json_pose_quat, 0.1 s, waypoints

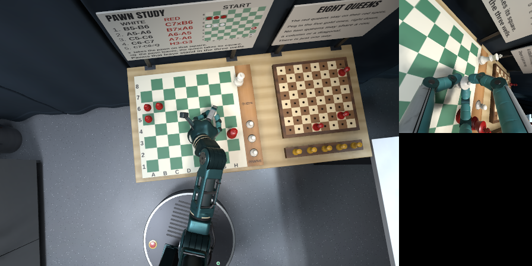R 615 58 64, 77 -12 -62, 17 -90 39, 18, tips 0 -17 152, 13 8 151, -17 10 152. Base. Camera 419 56 1015, 12 3 -99, 26 -96 0
{"arm": {"position": [0.615, 0.058, 0.064], "rotation": [0.146, 0.885, 0.166, 0.410], "gripper": 0.018, "thumb": [0.000, -0.017, 0.152], "index": [0.013, 0.008, 0.151], "middle": [-0.017, 0.010, 0.152]}, "base": [0.000, 0.000, 0.000]}

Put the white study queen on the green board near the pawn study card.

{"arm": {"position": [0.619, 0.068, 0.074], "gripper": 0.003, "thumb": [0.000, -0.014, 0.151], "index": [0.011, 0.007, 0.151], "middle": [-0.011, 0.007, 0.150]}}
